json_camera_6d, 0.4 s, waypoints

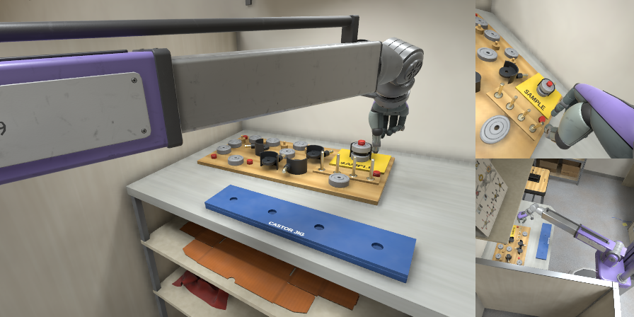R 334 -33 682, 7 92 38, 45 -37 81, 4, tips 15 31 122, 16 64 123, 6 36 87, -9 31 79, -18 32 70. Base. Camera 365, -7 -92 -39
{"arm": {"position": [0.334, -0.033, 0.682], "rotation": [-0.892, -0.119, 0.437, 0.448, -0.371, 0.813], "gripper": 0.004, "thumb": [0.015, 0.031, 0.122], "index": [0.016, 0.064, 0.123], "middle": [0.006, 0.036, 0.087], "ring": [-0.009, 0.031, 0.079], "little": [-0.018, 0.032, 0.070]}, "base": [0.000, 0.000, 0.000]}

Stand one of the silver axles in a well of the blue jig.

{"arm": {"position": [0.334, -0.023, 0.687], "rotation": [-0.892, -0.119, 0.437, 0.448, -0.371, 0.813], "gripper": 0.004, "thumb": [0.015, 0.031, 0.122], "index": [0.016, 0.064, 0.122], "middle": [0.006, 0.036, 0.087], "ring": [-0.009, 0.032, 0.077], "little": [-0.018, 0.032, 0.071]}, "base": [0.000, 0.000, 0.000]}
